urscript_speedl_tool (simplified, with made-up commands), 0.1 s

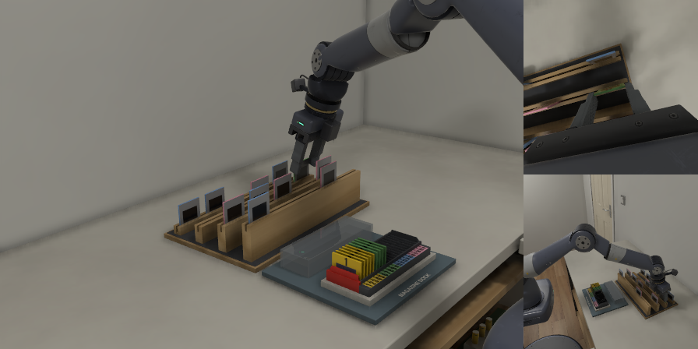R 76 381 1149, -24 95 20, 65 0 76, 51. Base. Camera 458, -1 33 94, 100 3 0

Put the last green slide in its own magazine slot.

speedl(in_tool([0.002, 0.005, 0.002, -0.02, -0.03, -0.01]), a=5)
rq_move(154)
set_base([0.000, 0.000, 0.00])
